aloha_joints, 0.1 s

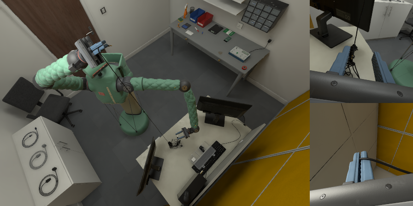R joints 147 -4 -77 60 9 -6 15, 460 441 1458, 15 84 53, 49 40 -78, 2. L joints 16 94 -69 81 10 76 34, 456 751 199, 38 -89 -26, -92 -37 -10, 44. Torso joints 827. Camera 869 700 1815, -45 -13 -89, -8 99 -10
[0.281, 1.641, -1.211, 1.419, 0.181, 1.328, 0.590, 0.40, 2.564, -0.068, -1.346, 1.051, 0.166, -0.104, 0.266, 0.02, 0.827]

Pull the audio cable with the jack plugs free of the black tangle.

[0.280, 1.641, -1.211, 1.419, 0.182, 1.328, 0.590, 0.40, 2.562, -0.069, -1.345, 1.049, 0.164, -0.103, 0.265, 0.00, 0.827]
